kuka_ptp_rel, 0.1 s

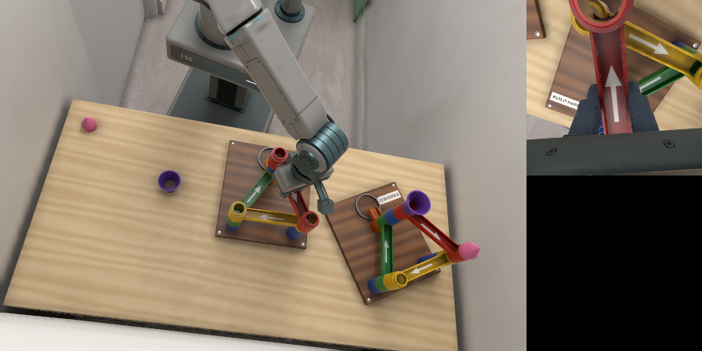R joints 2 41 54 100 142 -59 24, 476 304 961, 0 0 -100, 67 -75 0, 25. Torso joints 512. Base. Camera 818 200 1769, -40 4 -92, -30 94 17

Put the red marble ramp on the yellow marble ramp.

PTP_REL {A1 -0.39, A2 0.04, A3 -0.16, A4 0.79, A5 -0.16, A6 0.56, A7 0.78}
GRIP(15.3)
